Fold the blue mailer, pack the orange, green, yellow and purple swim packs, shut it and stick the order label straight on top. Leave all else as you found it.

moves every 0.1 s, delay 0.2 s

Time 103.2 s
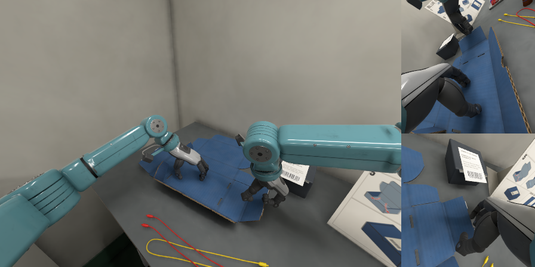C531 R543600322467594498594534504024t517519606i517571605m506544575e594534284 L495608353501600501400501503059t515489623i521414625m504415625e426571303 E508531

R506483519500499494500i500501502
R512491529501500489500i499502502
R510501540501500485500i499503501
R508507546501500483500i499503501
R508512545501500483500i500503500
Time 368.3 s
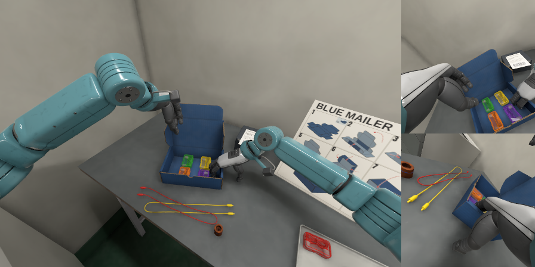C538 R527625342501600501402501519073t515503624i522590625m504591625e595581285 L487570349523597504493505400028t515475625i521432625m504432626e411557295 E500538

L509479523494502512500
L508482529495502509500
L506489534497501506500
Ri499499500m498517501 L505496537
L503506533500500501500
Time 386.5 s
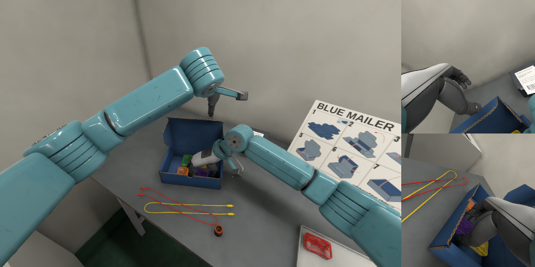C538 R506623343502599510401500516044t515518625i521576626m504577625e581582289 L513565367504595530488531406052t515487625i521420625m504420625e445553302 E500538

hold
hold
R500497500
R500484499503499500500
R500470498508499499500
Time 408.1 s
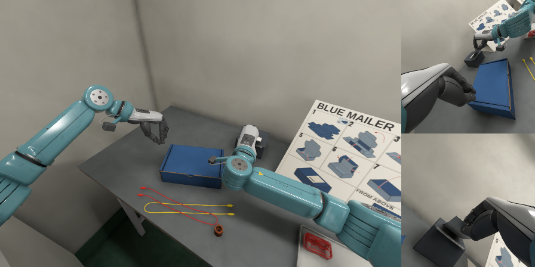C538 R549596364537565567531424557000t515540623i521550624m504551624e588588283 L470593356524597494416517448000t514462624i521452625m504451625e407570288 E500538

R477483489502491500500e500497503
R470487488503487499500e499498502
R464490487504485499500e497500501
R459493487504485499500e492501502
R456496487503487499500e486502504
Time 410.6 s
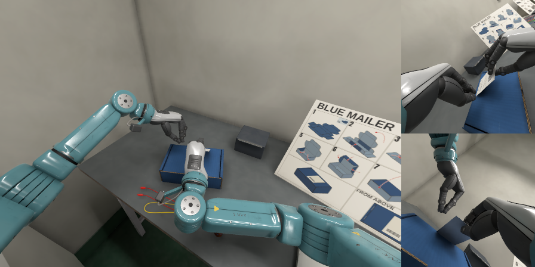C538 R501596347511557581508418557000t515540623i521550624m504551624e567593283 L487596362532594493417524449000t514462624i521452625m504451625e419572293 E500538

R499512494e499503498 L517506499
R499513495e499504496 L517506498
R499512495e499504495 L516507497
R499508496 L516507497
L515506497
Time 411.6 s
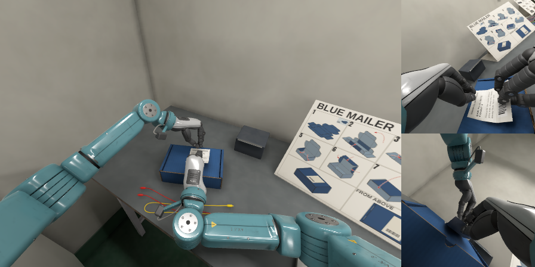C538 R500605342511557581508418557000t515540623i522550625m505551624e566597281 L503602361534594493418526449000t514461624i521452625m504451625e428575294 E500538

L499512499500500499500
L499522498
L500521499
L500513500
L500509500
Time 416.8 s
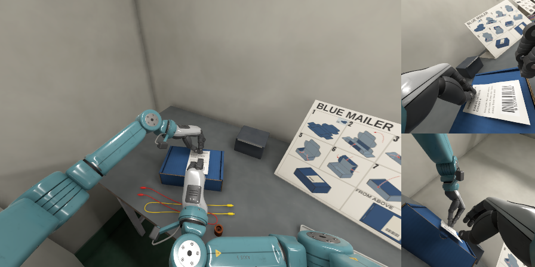C538 R501602329511557581508418557021t515529624i521564625m504564625e567603274 L503609361535593494418528450000t514457623i522454624m504453623e429579293 E500538

R500501502
hold
R508493499t500494500i500507500m500507500e507504495 L497510499
R524480495t500488500i500512500m500512500e520506489 L497504498498500502500
R539472494t500484500i500517500m500516500e531507484 L496501490
R546472496t500482500i500518500m500518500e538501488 L495501478
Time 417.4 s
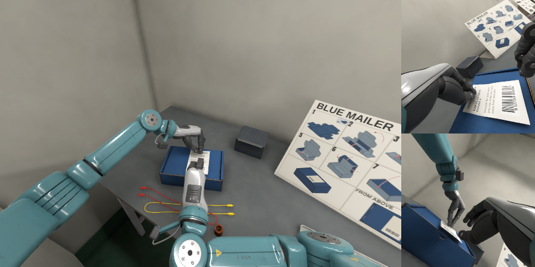C538 R502601328511557581508418557023t515528624i521566625m504566625e568603273 L503609360535593494418527450000t513457623i522454624m504452623e429579293 E500538

R548475499t500485500i500515500m500515500e543494494 L496504476t504486495i498506497m500504498
R550477503e546487496 L498509486
R552479505e549482494 L500512496t504487495
R552480505e550478491 Lt504486495
R540485503e539481491 L499508499
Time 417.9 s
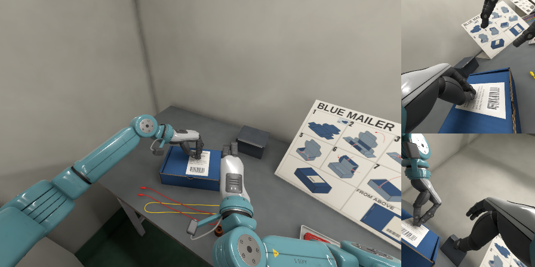C538 R525587326511558581508418557070t515505624i521590625m504589625e588602268 L501609353534594493418526449000t513458624i521454624m504452624e422582289 E500538

R520493502 L500503499t504485495
L499500492t504486495
L497498480t504487495i499506497m501503499
R500500500 L496502477t504490496i499504498m501502499
L498508487
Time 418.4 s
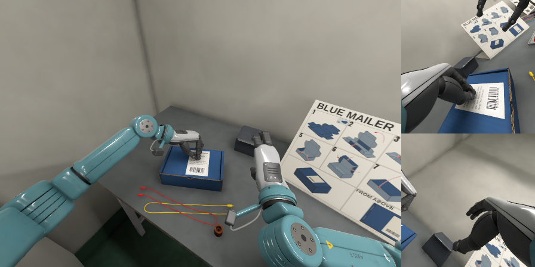C538 R541581328511558581508418557072t515503624i521590625m504590625e604595265 L501609352534594493418526449000t512458624i521454624m504451624e422582289 E500538

L500511497t504487495i499505497m500503498
L500510500t504484494i499508496m500504498
L500507500
L500502500
L499498493i500508496
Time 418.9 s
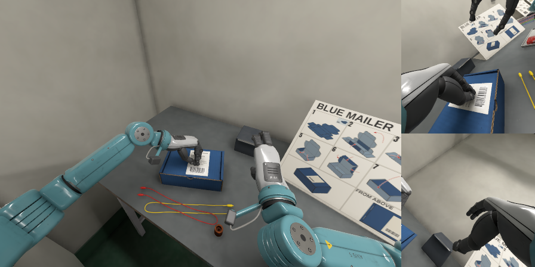C538 R541581328511557581508418557072t515503624i521590625m504590625e604595265 L500610346534594493418526449000t512458623i520454624m504451624e418584286 E500538

L497497480
L497501477
L498508487
L500511497i498509496
hold
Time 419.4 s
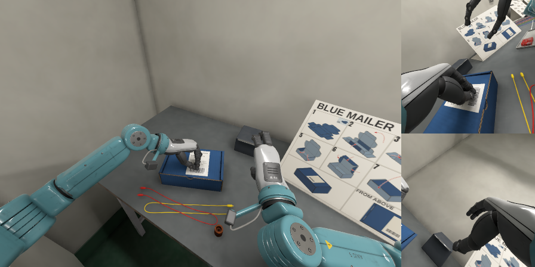C538 R541581328511557581508418557072t515503624i521590625m504590625e604595265 L499609340534594492418525449000t513457623i522452625m504451624e413585283 E500538

L499508500m500504499
hold
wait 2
L489492502499499502500t504487495i498509496m500503500
L478477503499498502500t503499499i500497500m500493502
L468468506499496502500t502523503i501474503m499473503
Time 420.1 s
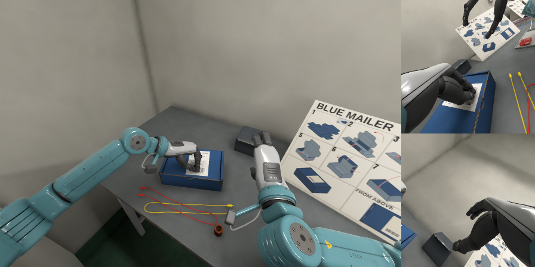C538 R541581328511557581508418557072t515503624i521590625m504590625e604595265 L499610339534594493418526450000t513456623i522452625m504451623e413586282 E500538

L462472506499496503500t502540502i501463501m499462502
L456476507500495503500t501537501i500470500m500472500
L451479508500494503500i499480498m501484498
L449481508500494503500m501492499e473481490
L449481508500494504500m501495499
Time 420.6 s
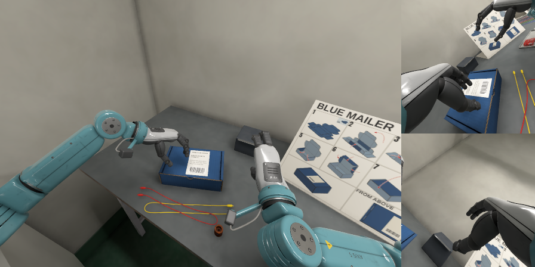C538 R541581328511557581508418557072t515503624i521590625m504590625e604595265 L482598341530595494420522444056t515489626i522419627m503417627e403579281 E500538

L449482508500494504500
L452483508500495504500i500499500
L469489505
L489496502500499501500
hold
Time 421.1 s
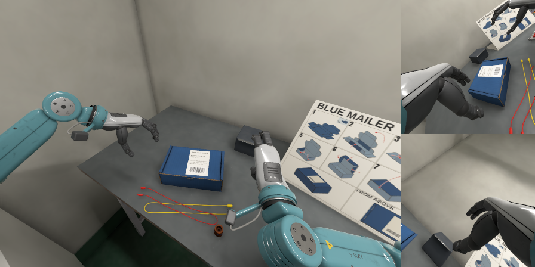C538 R541581328511557581508418557072t515503624i521590625m504590625e604595265 L456588346525597498425517436073t515497625i521410626m504409625e391570275 E500538

hold
hold
hold
hold
hold
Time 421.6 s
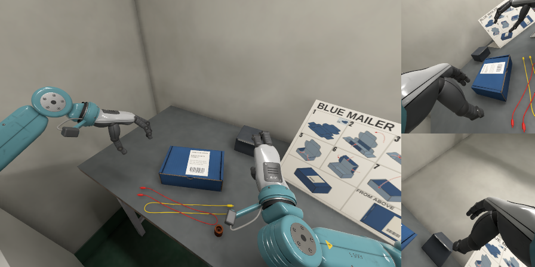C538 R541581328511557581508418557072t515503624i521590625m504590625e604595265 L453587346524597498426517435073t515497625i521409626m504409625e390569274 E500538

hold
hold
hold
hold
hold
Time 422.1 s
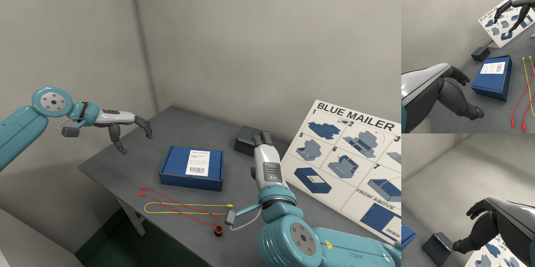C538 R541581328511557581508418557072t515503624i521590625m504590625e604595265 L453587346524597498426517435073t515497625i521409626m504409625e390569274 E500538

done
